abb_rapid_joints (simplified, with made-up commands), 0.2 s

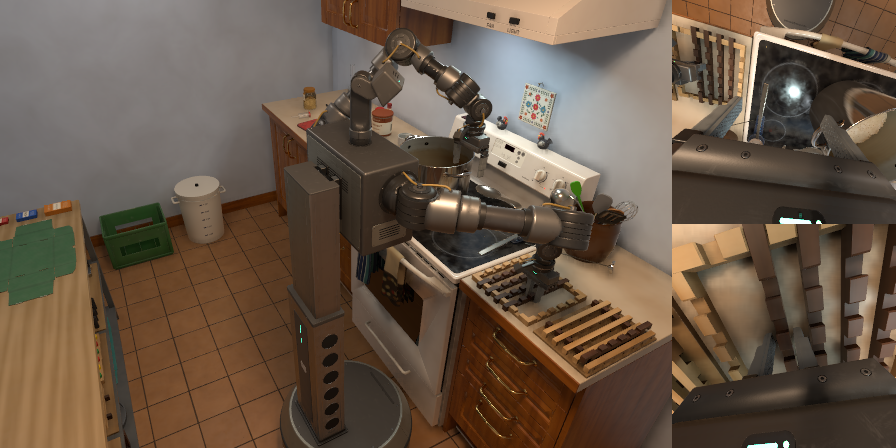R joints 87 43 -117 93 -62 -3 141, 510 -359 926, -1 0 -100, 2 100 0, 27. L joints 142 -8 -125 96 -39 47 -160, 458 -31 1270, 0 0 -100, 0 100 0, 110. Torso joints 866. Base. Camera -608 -1103 2000, 39 74 -55, 88 -47 -1
T_ROB_R: MoveAbsJ [87.4,43.4,-116.6,93.1,-62.1,-2.9,140.7], v10, fine, tool0;
T_ROB_R: g_MoveTo 26.7;
T_ROB_L: MoveAbsJ [142.2,-8.5,-125.1,96.3,-39.3,46.8,-160.0], v10, fine, tool0;
T_ROB_L: g_MoveTo 110.0;
Set_torso [865.8];
Set_base [0.0,0.0,0.0];

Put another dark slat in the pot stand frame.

T_ROB_R: MoveAbsJ [87.5,43.3,-116.5,92.8,-62.3,-2.5,140.5], v20, fine, tool0;
T_ROB_L: MoveAbsJ [142.2,-8.4,-125.1,96.3,-39.3,46.7,-160.0], v10, fine, tool0;
